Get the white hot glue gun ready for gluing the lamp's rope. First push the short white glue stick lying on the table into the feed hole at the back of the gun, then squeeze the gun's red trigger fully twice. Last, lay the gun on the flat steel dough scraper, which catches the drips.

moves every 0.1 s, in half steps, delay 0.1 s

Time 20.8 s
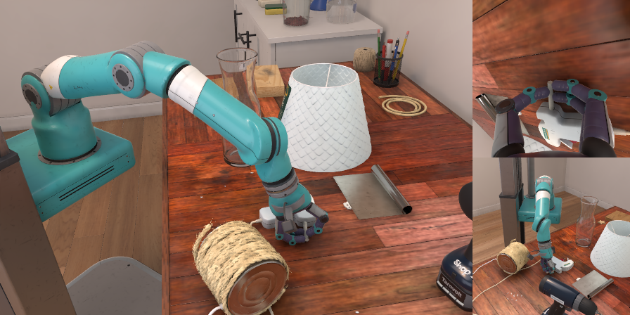C532 R526641402536593499407536502002t500491608i510507609m490507609e453567436

R500500516
R500500516
hold
R501498504
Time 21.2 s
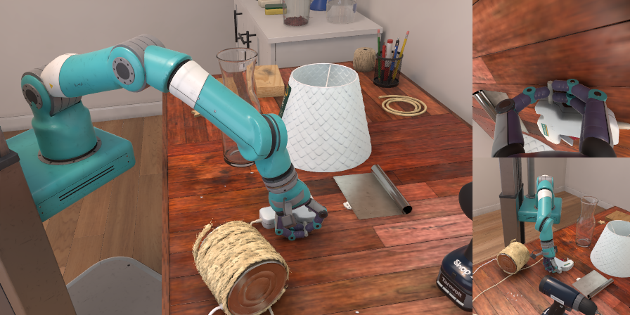C532 R526640406536593499407536502002t500491608i510507609m490507609e453565438

R500500500
hold
hold
Rt500502499i500498499m500498499
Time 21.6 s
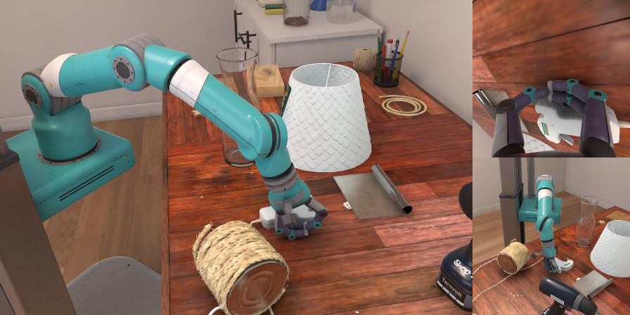C532 R526640406536593499407536502002t500491608i510507609m490507609e453564438

Rt500501500i500499500m500499500
Rt500499500i500501500m500501500
Rt500498500i500502500m500502500
Rt500496500i500504500m500504500
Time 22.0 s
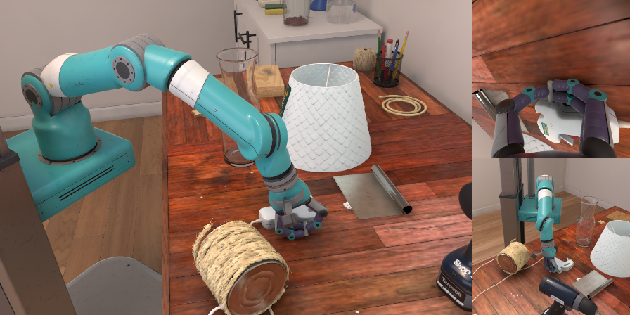C532 R526640406536593499407536502004t500490608i510508609m490508609e453564438

Rt500496500i500504500m500504500
Ri500504500m500504500
Ri500503500m500503500
hold
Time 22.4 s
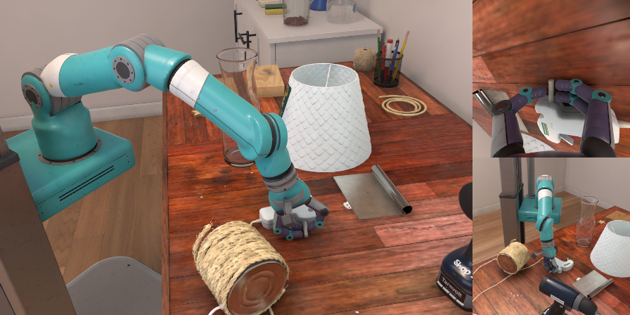C532 R526640406536593499407536502012t500486608i510512609m490512609e453564438

hold
hold
hold
R499500492494504503500
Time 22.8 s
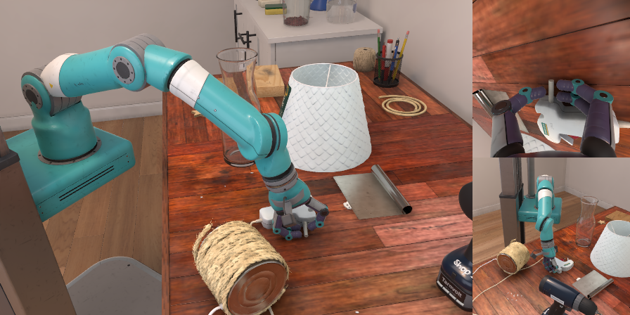C532 R526640406536593499407536502013t500486608i510514609m490513609e453564438

R500498484487506506500
R501498476477508507500
R502496469471510508500
R502496469473510508500
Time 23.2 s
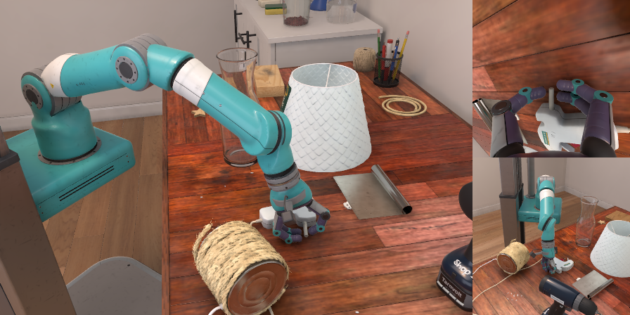C532 R526640401532594487405532503013t500486608i510514609m490513609e454565439

R507498475479508507500
R516500486487506506500
R522502495494502503500
R517502504
